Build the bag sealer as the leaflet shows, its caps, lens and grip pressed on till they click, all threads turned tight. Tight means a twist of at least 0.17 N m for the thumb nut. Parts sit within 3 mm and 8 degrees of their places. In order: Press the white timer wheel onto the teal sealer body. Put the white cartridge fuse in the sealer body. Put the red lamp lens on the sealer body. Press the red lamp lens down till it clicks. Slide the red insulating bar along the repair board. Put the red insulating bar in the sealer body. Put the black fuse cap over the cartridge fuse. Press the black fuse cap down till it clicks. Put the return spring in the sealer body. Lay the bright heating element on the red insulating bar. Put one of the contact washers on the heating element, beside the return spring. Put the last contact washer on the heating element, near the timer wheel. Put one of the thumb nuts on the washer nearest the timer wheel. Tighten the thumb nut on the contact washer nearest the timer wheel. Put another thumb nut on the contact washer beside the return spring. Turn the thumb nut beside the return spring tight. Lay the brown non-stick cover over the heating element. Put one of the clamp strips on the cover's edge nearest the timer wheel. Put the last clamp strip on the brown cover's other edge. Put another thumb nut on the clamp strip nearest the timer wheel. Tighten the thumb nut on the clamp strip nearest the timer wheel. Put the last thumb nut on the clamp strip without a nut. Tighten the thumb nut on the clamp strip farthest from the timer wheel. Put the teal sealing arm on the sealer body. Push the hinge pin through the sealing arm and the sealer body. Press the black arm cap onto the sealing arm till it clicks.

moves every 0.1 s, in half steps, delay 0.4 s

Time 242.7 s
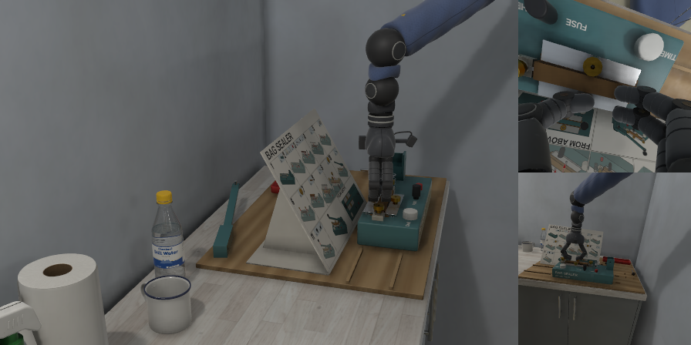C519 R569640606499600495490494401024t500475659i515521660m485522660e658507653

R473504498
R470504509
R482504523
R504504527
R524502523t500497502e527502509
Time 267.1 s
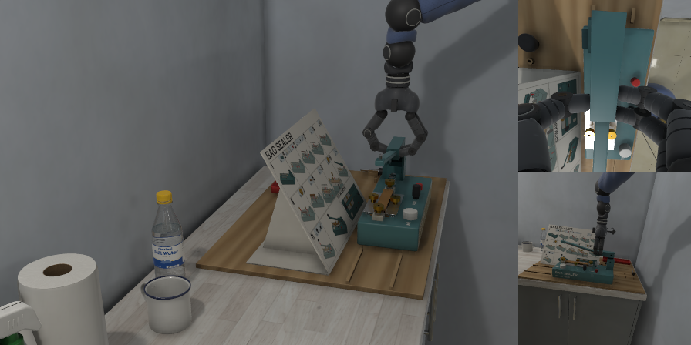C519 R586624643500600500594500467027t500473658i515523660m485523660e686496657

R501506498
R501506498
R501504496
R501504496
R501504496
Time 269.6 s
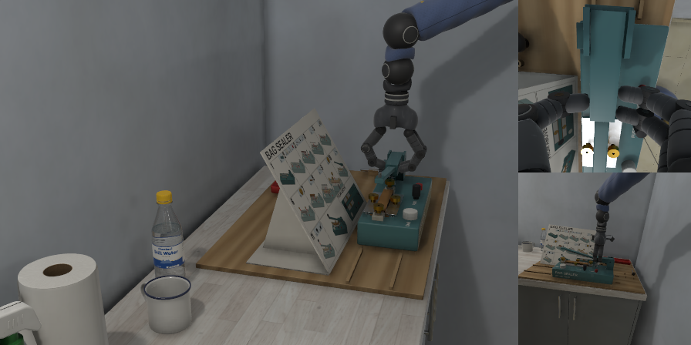C519 R585635643499600501595501468034t500470659i515526660m485526660e684505659

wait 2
R501474498
R501452503500502500500t500506500i500496500m500496500
R503444524500514500500i500495500m500495500
R508450553500530500500m500495500
R511468582500544500500t500501499i500499499m500499499e521496501
R513488601501554498500t500505497i500496498m500496498
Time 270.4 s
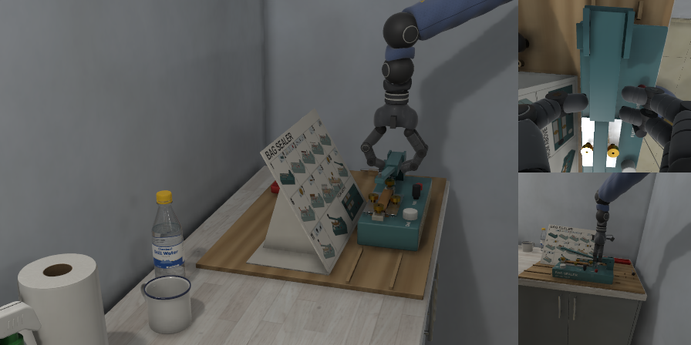C519 R586634643500600501595501468041t500467659i515531660m485531660e685505658

R510496609500558500500t500499500i500499500m500499500
R512498611500558500500t500502499i500496499m500495499
R514504610500558500500t500498501i500501501m500501501
R514514606503558499500t500500501i500501501m500501501e484522503
R512532599503554499500e476526503
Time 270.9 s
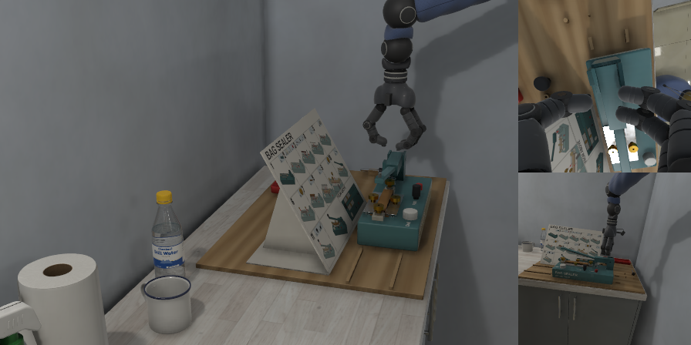C519 R587623657499600501583501445031t500473658i515526659m485526660e690502659

R508552589502548501500e473536504
R508572578504540501500
R508584564504534501500
R507582549502528501500
R506570538502522501500
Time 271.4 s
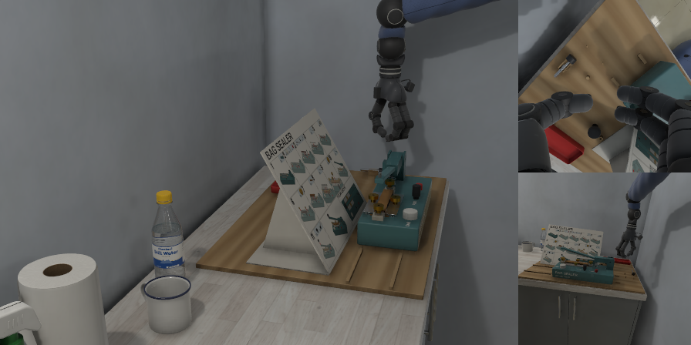C519 R590628691500600499538499407028t500474658i515525660m485525660e690508660

R502550526504516501500
R501534515504510501500
R501514504
hold
R501496496
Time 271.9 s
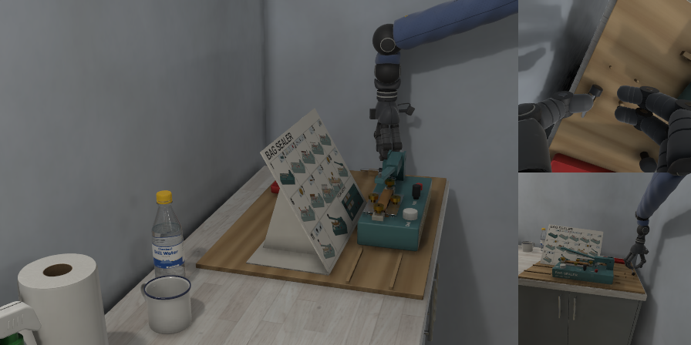C519 R592648708500600499507499400028t500474658i515525660m485525660e682521660

hold
R501500496
R501514496
R501530496
R501534496
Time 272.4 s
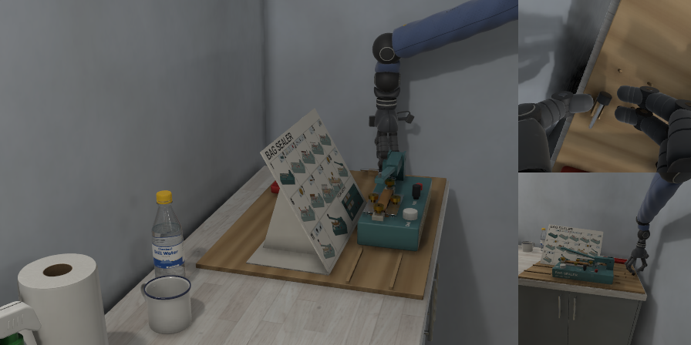C519 R592653711500600500503500400028t500474658i515525660m485525660e681524660

R501526498
R501512498
hold
hold
Rt500504500i500496500m500496500
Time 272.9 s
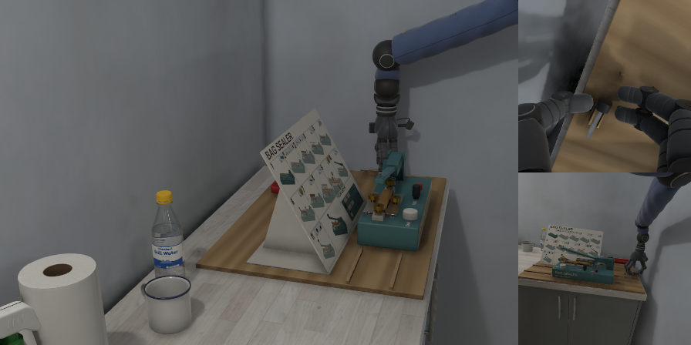C519 R592659711500600500503500400028t500474658i515525660m485525660e680527660

R501496496t500505500i500495500m500495500
Rm500495500
Rt500503500i500495500m500495500
Rt500502500i500495500m500495500
Rt500503500i500495500m500495500
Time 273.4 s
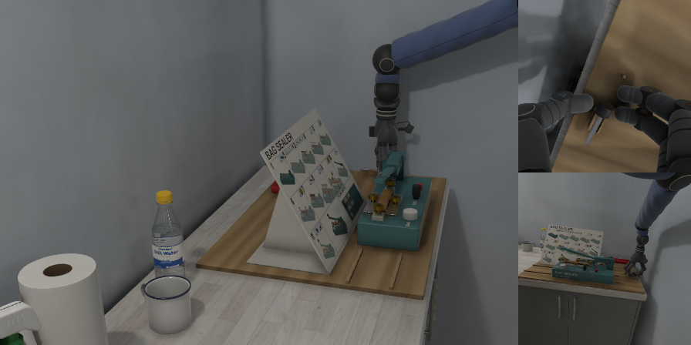C519 R592661711500600500503500400027t500474658i515524660m485524660e680528660

Rt500499500i500495500m500500499
Rt500498500i500495500
Ri500495500
Ri500495500
Ri500495500
